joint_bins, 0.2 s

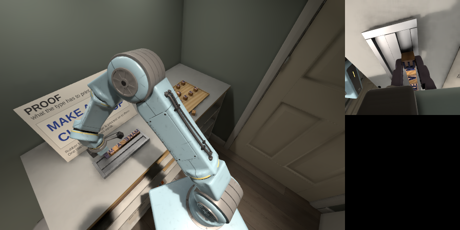R joints -30 37 27 111 -36 45 -60, 370 361 53, -1 0 -100, 87 49 -1, 25. Torso joints 460. Head -18 49. Camera 14 160 645, 63 -21 -75, -31 -95 0

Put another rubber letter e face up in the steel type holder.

128 131 126 130 127 123 131 0 128 128 128
